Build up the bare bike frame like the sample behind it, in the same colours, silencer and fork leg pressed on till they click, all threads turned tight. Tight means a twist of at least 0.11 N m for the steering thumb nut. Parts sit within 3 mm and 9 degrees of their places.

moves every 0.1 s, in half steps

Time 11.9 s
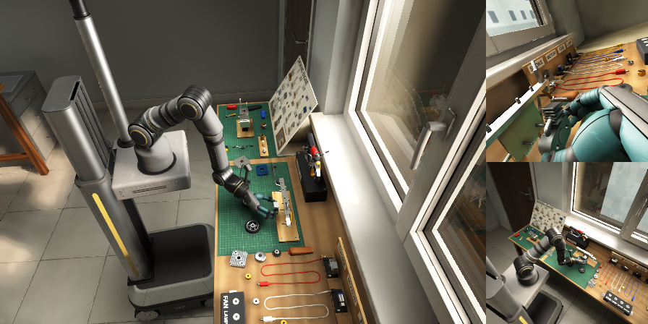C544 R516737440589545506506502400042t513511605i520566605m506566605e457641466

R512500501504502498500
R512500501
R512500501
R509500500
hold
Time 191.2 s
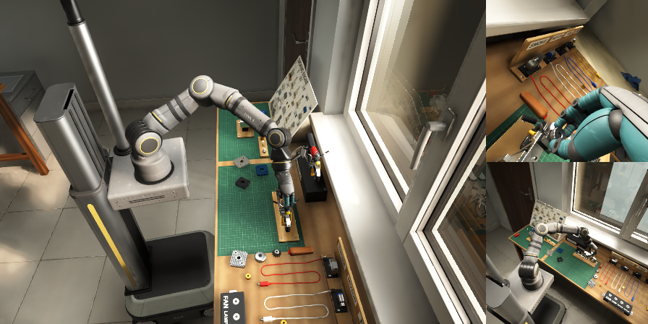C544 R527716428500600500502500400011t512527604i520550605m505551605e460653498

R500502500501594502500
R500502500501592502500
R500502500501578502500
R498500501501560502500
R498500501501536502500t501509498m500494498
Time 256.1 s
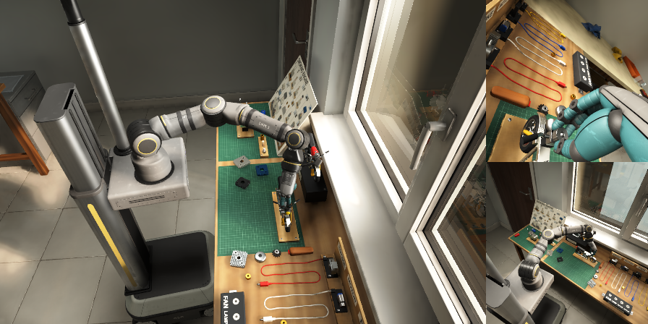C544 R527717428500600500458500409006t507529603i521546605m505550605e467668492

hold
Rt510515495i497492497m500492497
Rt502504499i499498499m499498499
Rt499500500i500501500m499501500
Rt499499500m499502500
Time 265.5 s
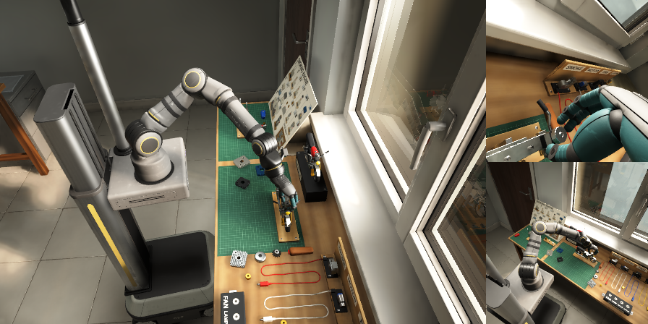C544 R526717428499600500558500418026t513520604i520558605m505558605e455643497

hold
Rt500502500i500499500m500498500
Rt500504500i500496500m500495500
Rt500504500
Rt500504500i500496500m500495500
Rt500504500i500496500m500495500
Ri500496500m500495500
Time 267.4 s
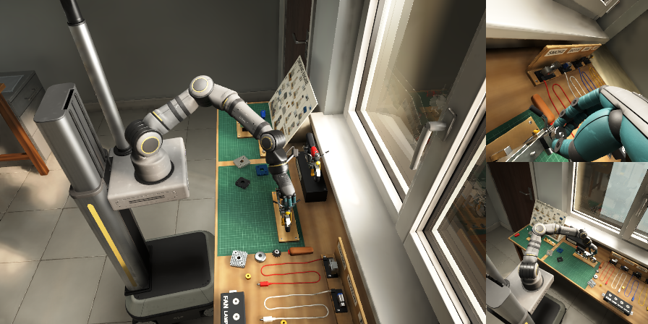C544 R526717428499600500527500404009t509529604i520550605m506550605e459655503

R500500500500560500500
R500500500500560500500m498486493
R500498500500558500500
R500500500500558500500t511522491
R500498500500558500500
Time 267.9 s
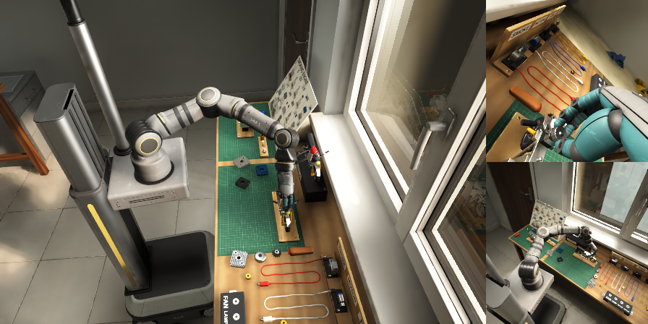C544 R526717428499600500483500401006t507530603i521549604m506549605e464664499

R500498500500550500500t514521491i497490496m499489494
R502498499500538500500
R500498500500524500500
Rt516521491i497489496m498488494
hold
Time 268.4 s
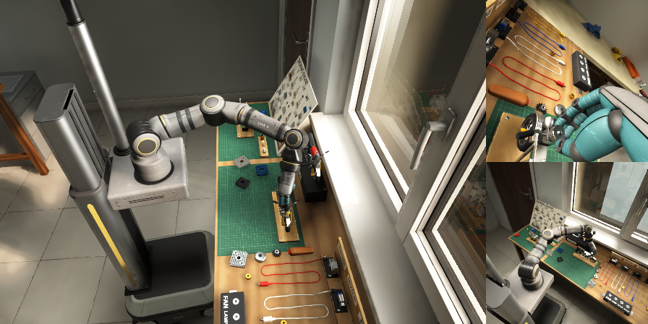C544 R526717428499600500458500409005t507531603i520550605m506547603e467668493

Rt515520491i498487495m499495498
Ri497485494m501500501
Rt512515494i498488496m500501501
Rt504505499i499496499m500500499
Rt500499500i500501500
Rt500499500i500501500m500500499
Rt501499500i500502500m500501500
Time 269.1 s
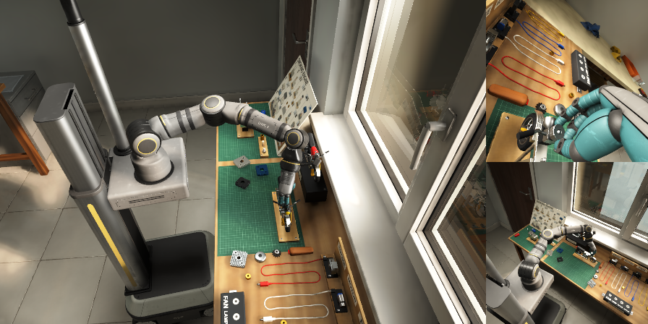C544 R526717428499600500457500410006t507529603i520553606m504543601e467668493

Rt501498500i500502500m500502500
Rt502494500i500506500m499509501
Rt504490501i500507500m500515503
Rt504491501i500504500m500518503
Rt503495501m502516503
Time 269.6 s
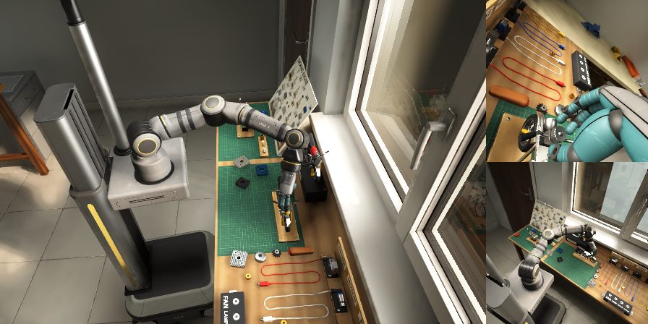C544 R526717428500600500458500409026t511520604i520560606m504558604e467667493

Rm502505502
Rm501499501
Rt501500500
hold
R502498499500498500500m500499500
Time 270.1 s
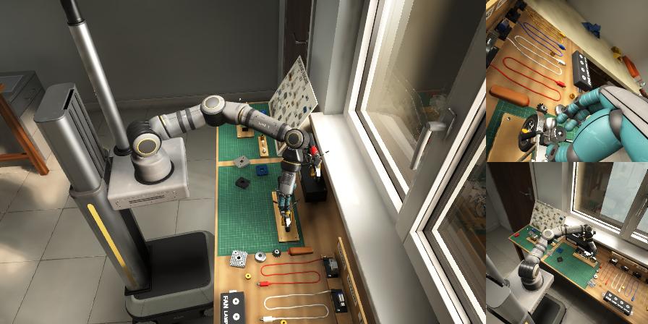C544 R526717428500600500458500409028t512520604i520559606m505560605e467667493

R502492499500492500500e497500508
R500484500500482500500e493494518
R499474498500466500500
R499466498500454500500
R499472498500462500500
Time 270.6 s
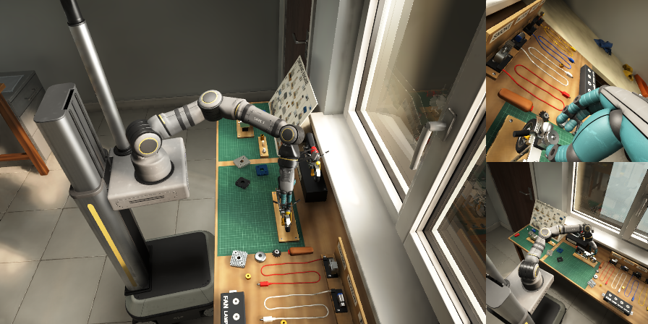C544 R526712428499600500477500403027t512520604i520559606m505559605e465665497

R500484500500478500500
hold
hold
hold
R504490498501494502500t500494500i500505500m500506500
R506480499502486505500t500489500i500510500m500510500
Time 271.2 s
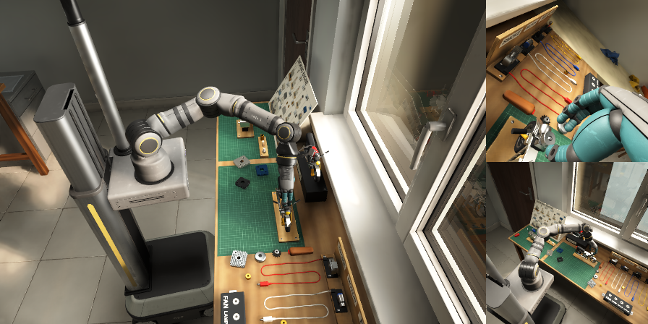C544 R527711428499600500484500401029t512519604i520560606m505560606e464662499

R505470507504476509500
R497464519503470512500
R487464541505458515500
R478466560504448520500
R466472581506438524500e441452561
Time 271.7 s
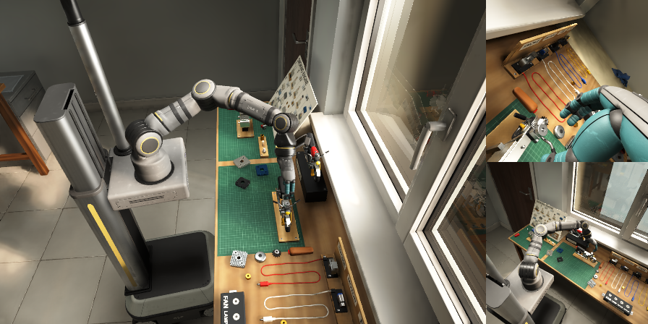C544 R525704434490599502509503400048t512509604i520569606m505569606e460655502

R455480596506434524500
R445488609505432522500
R441494615505434522500
R440500618504434520500
R443506619504432520500
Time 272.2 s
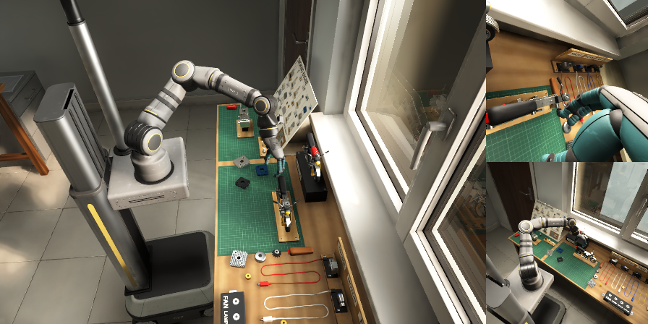C544 R514701456474597496554511417048t512509604i520569606m505569606e441644516

R444510621505432517500e398456527
R444514621505432517500e401462517
R442514622505434515500
R443516623504434514500
R443518623503434512500
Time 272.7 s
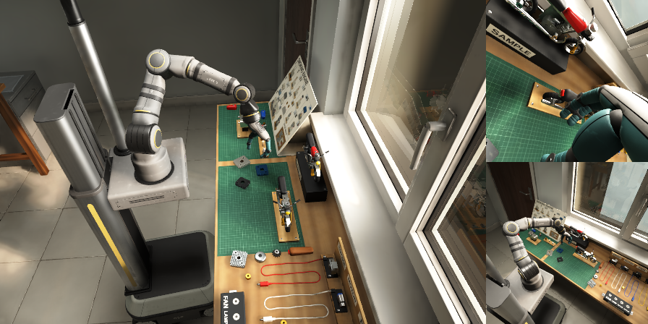C544 R501704482468593483586521453048t512509604i520569606m505569606e419635520

R445520624505434511500
R447522624504432509500
R447522624505432507500
R449522623505432507500e449476474
R451522622506430504500e462478473
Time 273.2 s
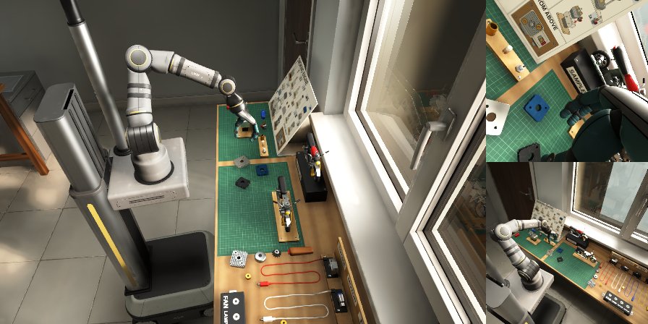C544 R490709509475592471596527501048t512509604i520569606m505569606e404629515

R452522619508428503500
R454520614509428500500
R455518616508428499500
R456518618509428496500
R456516618510428493500
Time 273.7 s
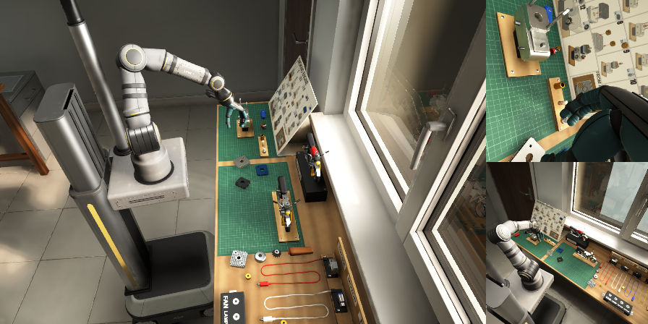C544 R480713535492594466582526552048t512509604i520569606m505569606e401624509

R456514613512426493500
R460510612514426492500
R460508614515428489500
R461506615517430488500
R462504617518430486500
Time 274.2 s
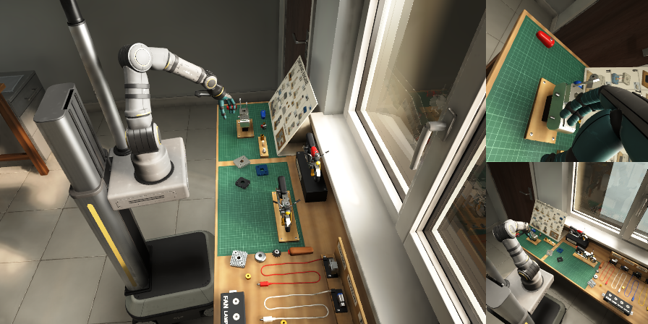C544 R472716560515596476544515589048t512509604i520569606m505569606e407621505

R464502621520434485500
R470500625520440487500e561516515
R481508635518454490500
R494518640513468494500
R503534647507484497500
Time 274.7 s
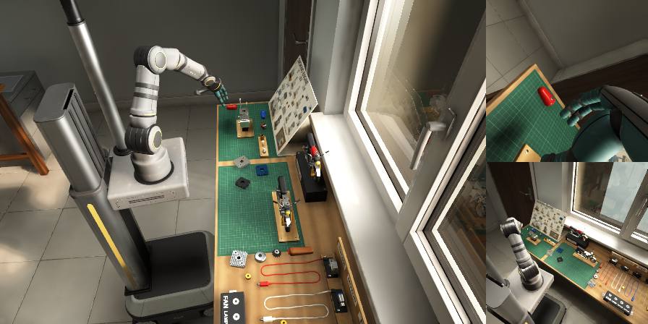C544 R466718589530595497506502600048t512509604i520569606m505569606e418626510

R510546646
R508560638
R507572619
R504578583
R506574550
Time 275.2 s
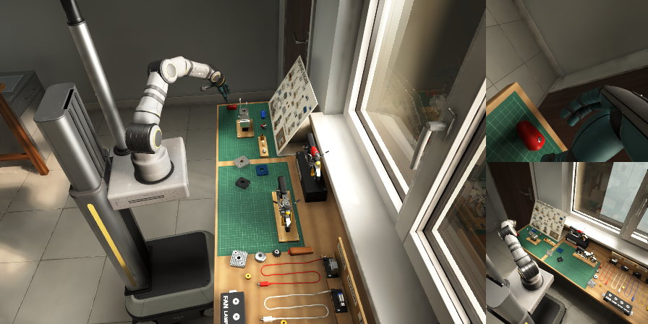C544 R467730617531595499503501600048t512509604i520569606m505569606e419650530

R507552521
hold
hold
hold
hold
hold
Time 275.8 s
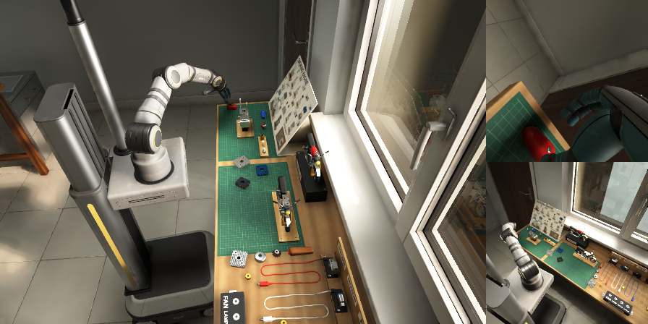C544 R468737619531595499503500600048t512509604i520569606m505569606e420656533

hold
hold
R501496497
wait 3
R504510498500498500500t500504501i500497500m500497500
R506520499t500506501i500495500m500495500
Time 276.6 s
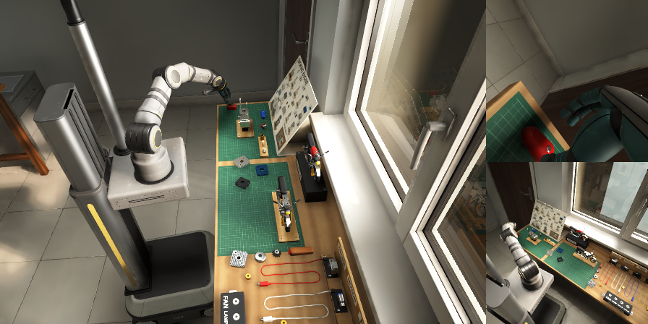C544 R468737619531595499503500600047t512509604i520569606m505569606e420656533

R506532499500498500500t500506500m500495500
R506536499500498500500i500499499m500498499
R508536499t501512498i499494499m500494498
R508532499t500503500i500498500m500498500
R506528499t501510498i499494499m500495499
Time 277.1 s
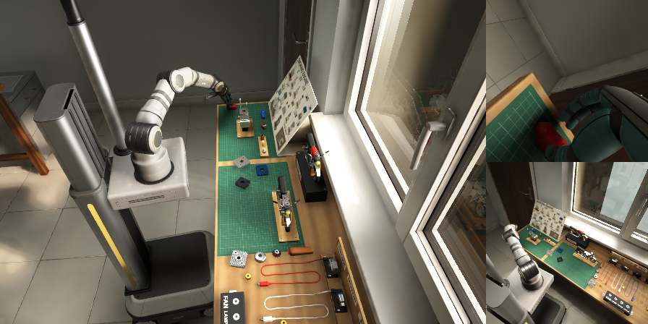C544 R469744620531595499501500600029t513520604i520562605m505562604e423661533

R505522498t500495501i500502501m500502501
R502514499
hold
hold
hold
R501498497t500504500i500496500m500497500
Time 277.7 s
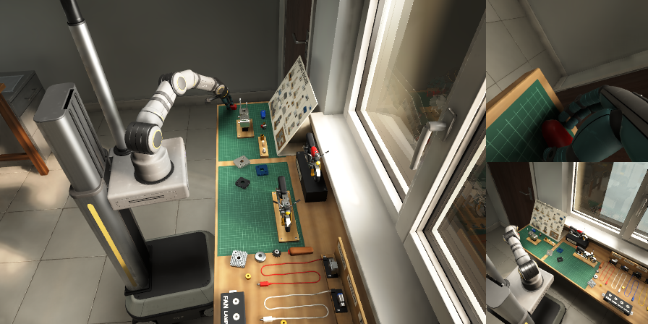C544 R470747620531595499501500600036t513516605i520564606m505564605e424663534

Rt500507500i500494500m500495500
Ri500494500
Rt500506500i500493500m500495500
Rt500505500i500493500m500495500
Rt500505500i500493500m500495500
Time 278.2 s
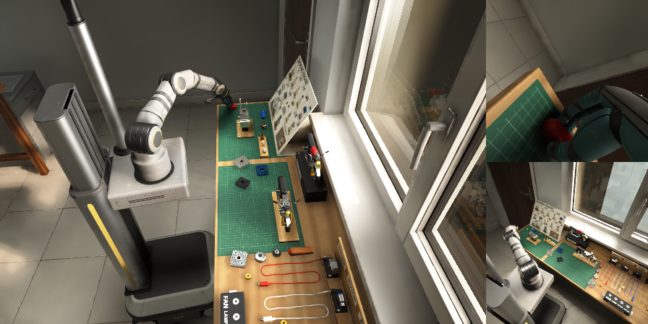C544 R470747620531595499501500600021t513523605i520556606m505557605e424663534

Rt500501499i500498499m500495500
Rt500506498i500496498m500498499
Rt501514496i499493498m500496498
Rt502521493i499490497m500494497
Rt502521493m500492497
